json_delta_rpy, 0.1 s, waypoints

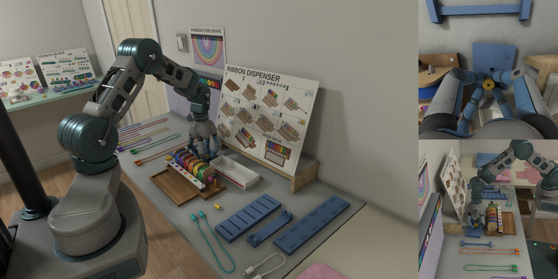R 496 365 32, 1 0 -100, 81 -58 0, 33, tips 0 -26 158, 27 0 157, 0 26 157, -27 0 157. Base. Camera 157 -544 605, 33 82 -46, 91 -41 -9

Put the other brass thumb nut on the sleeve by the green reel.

{"arm": {"position": {"x": 0.3, "y": -0.2, "z": -0.7}, "rotation": {"roll": 0.2, "pitch": 0.0, "yaw": 0.2}, "grip": 0.15, "thumb": {"thumb_x": 0.0, "thumb_y": 5.0, "thumb_z": 0.0}, "index": {"index_x": -4.0, "index_y": 0.0, "index_z": 0.0}, "middle": {"middle_x": 0.0, "middle_y": -5.0, "middle_z": 0.0}, "ring": {"ring_x": 4.9, "ring_y": 0.0, "ring_z": 0.0}}, "base": {"forward": -0.1, "left": 0.0, "turn_left": 0.1}}
